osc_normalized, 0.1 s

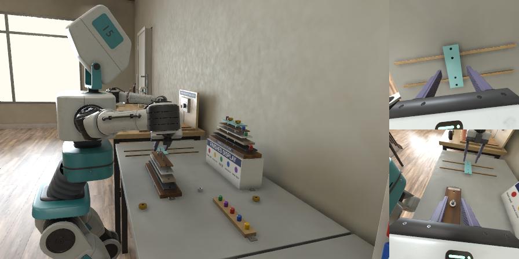R 353 -30 144, 7 76 -65, 100 -9 0, 40. L 483 371 67, 1 0 -100, 100 -9 1, 79. Base. Camera -3 -1174 477, 41 89 -20, 91 -41 4

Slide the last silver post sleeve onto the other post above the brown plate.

[0.054, -0.048, 0.021, -0.064, 0.002, 0.011, 0.30, 0.000, 0.000, 0.000, 0.000, 0.000, 0.000, -0.24, 0.000, 0.000, 0.000]
